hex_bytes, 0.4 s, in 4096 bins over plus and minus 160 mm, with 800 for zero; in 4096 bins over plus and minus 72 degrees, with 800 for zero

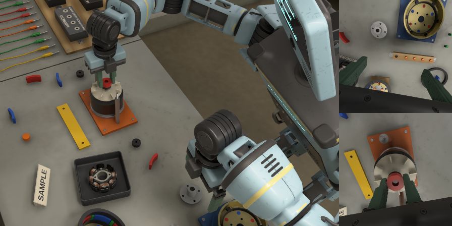R -117 899 868, 0 100 0, 86 0 51, 30. L 146 811 466, -1 100 0, 41 1 -91, 110. Base. Camera 1029, 7 76 64, 100 -9 0

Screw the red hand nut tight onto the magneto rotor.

8018008047F3804D6BDB8800800800800800800000800800800
